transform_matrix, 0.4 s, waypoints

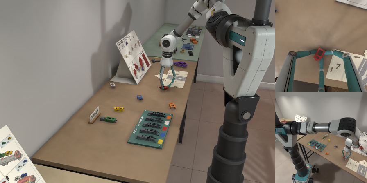R 118 -668 15, 0 0 -100, -69 -73 0, 26, tips 0 -24 199, 14 10 199, -14 10 198. Base. Camera 641 972 746, -19 -89 -41, -98 19 3
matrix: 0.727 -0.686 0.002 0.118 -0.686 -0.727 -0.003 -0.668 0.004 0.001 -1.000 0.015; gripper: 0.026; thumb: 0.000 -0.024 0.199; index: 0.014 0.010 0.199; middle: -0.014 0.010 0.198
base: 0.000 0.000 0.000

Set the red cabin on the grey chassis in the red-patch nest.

matrix: 0.738 -0.674 0.035 0.131 -0.668 -0.737 -0.102 -0.634 0.094 0.052 -0.994 0.063; gripper: 0.011; thumb: 0.000 -0.006 0.194; index: 0.013 -0.002 0.196; middle: -0.013 0.000 0.196
base: 0.000 -0.001 0.000
